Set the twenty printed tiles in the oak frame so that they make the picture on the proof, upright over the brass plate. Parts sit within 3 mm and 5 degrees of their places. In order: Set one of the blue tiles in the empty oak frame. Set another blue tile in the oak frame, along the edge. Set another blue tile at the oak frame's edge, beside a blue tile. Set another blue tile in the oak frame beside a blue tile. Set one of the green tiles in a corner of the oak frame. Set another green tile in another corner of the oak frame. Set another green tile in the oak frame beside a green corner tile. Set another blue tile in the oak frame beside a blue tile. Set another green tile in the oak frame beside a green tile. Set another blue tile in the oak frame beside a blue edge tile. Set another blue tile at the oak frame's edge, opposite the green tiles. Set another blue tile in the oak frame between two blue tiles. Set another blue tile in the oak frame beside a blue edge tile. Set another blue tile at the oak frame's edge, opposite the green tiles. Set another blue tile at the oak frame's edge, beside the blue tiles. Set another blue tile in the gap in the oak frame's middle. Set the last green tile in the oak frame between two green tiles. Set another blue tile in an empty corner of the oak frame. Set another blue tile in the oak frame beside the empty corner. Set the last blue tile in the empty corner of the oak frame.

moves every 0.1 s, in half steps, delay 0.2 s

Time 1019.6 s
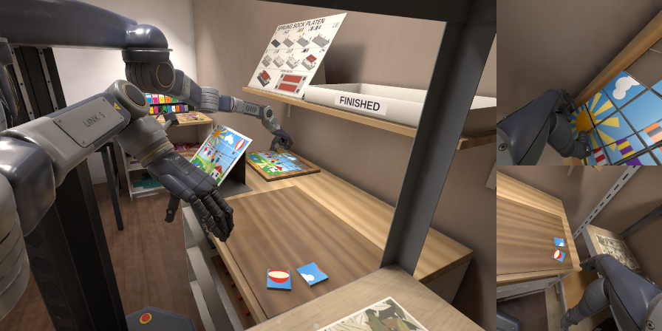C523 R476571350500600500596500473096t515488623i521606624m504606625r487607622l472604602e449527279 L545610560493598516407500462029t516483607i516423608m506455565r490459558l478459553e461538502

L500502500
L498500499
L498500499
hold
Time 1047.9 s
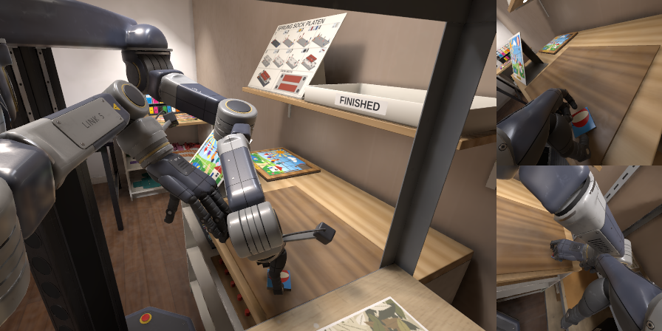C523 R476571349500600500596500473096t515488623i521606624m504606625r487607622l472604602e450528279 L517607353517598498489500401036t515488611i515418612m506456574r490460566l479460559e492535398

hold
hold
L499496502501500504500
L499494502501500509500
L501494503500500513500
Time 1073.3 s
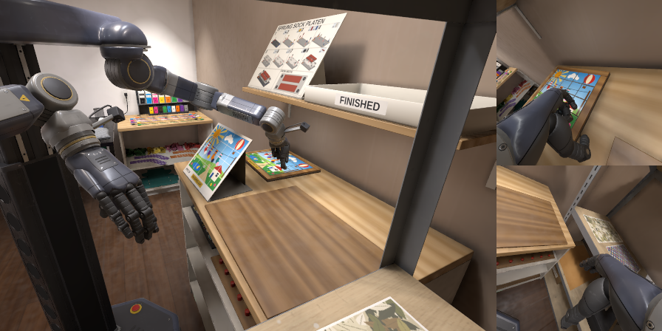C523 R444569349500600500590500456096t515488623i521606624m504606625r487607622l472604602e406525284 L539597482515599497479500402036t515488612i515418613m506457575r490460566l479461559e460535499

L494500501500492498500
hold
hold
hold
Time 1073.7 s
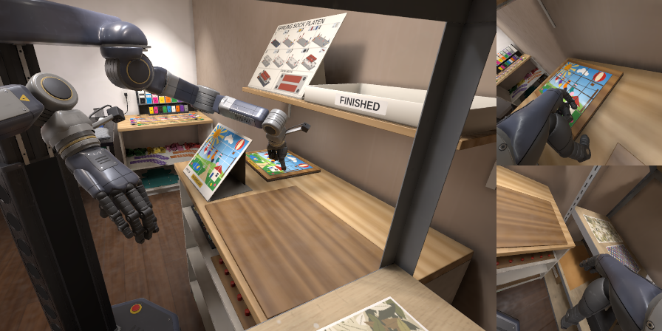C523 R444569349500600500590500457096t515488623i521606624m504606625r487607622l472604602e406525284 L537599483518598499494500400036t515488612i515418613m506457575r490460566l479461559e461537497

hold
L498498500
hold
hold
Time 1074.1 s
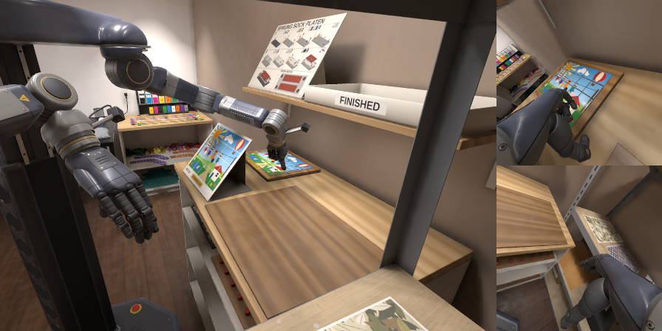C523 R444569349500600500590500457096t515488623i521606624m504606625r487607622l472604602e406525284 L537598482518598499494500400036t515488612i515418613m506457575r490460566l479461559e461537497

hold
hold
hold
hold
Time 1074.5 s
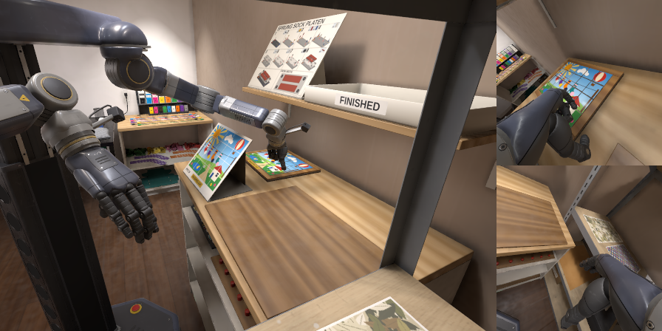C523 R444569349500600500590500457096t515488623i521606624m504606625r487607622l472604602e406525284 L537599483518598499494500400036t515488612i515418613m506457575r490460566l479461559e461537497

done
